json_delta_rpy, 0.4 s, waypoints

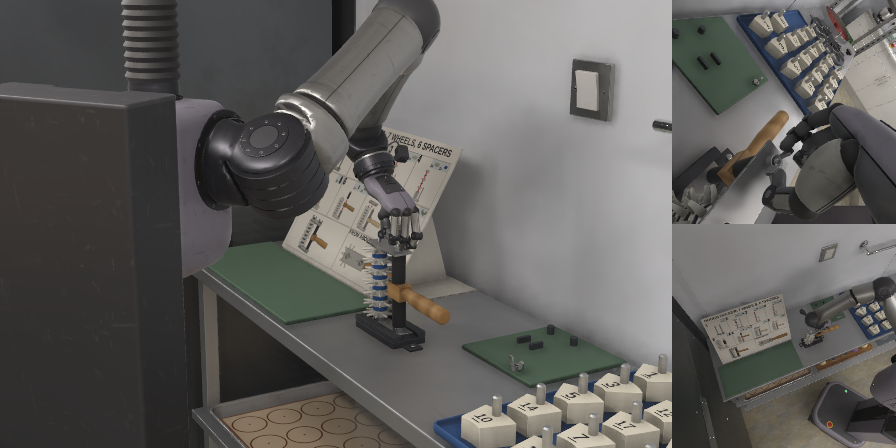R 447 -154 153, 2 3 -100, -51 -86 -3, 9, tips 9 24 91, 15 55 92, 6 36 62, -9 34 55. Base. Camera -939 -747 593, 86 44 -26, 45 -89 0

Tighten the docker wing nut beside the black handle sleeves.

{"arm": {"position": {"x": 1.9, "y": 1.7, "z": 2.9}, "rotation": {"roll": 0.1, "pitch": 0.1, "yaw": 12.9}, "grip": 0.08, "thumb": {"thumb_x": 16.3, "thumb_y": 1.8, "thumb_z": -3.1}, "index": {"index_x": -2.0, "index_y": -1.0, "index_z": -2.0}, "middle": {"middle_x": 0.0, "middle_y": 0.0, "middle_z": 0.1}, "ring": {"ring_x": 0.0, "ring_y": -0.1, "ring_z": -0.7}}, "base": {"forward": 0.1, "left": 0.2, "turn_left": 0.0}}
